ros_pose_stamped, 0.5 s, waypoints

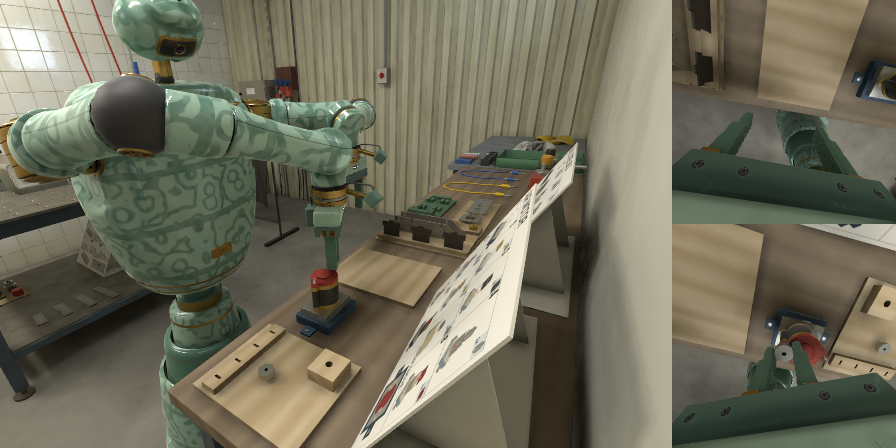R 461 34 115, -1 0 -100, 47 -88 0, 23. L 381 222 149, 0 0 -100, -5 -100 0, 84. Base. Camera 811 -443 433, -53 76 -38, 83 56 -5
right_pose: {position: {x: 0.4613, y: 0.0336, z: 0.1149}, orientation: {x: -0.970, y: -0.244, z: 0.003, w: 0.000}}
right_gripper: {position: 0.0234}
left_pose: {position: {x: 0.3811, y: 0.2225, z: 0.1489}, orientation: {x: -1.000, y: 0.025, z: -0.001, w: 0.001}}
left_gripper: {position: 0.0840}
base: {forward: 0.0000, left: 0.0000, turn_left: 0.000}

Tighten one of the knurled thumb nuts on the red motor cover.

right_pose: {position: {x: 0.4608, y: 0.0346, z: 0.1144}, orientation: {x: -0.999, y: -0.038, z: 0.003, w: 0.000}}
right_gripper: {position: 0.0143}
left_pose: {position: {x: 0.3810, y: 0.2231, z: 0.1488}, orientation: {x: -1.000, y: 0.025, z: -0.001, w: 0.001}}
base: {forward: 0.0000, left: 0.0002, turn_left: 0.000}
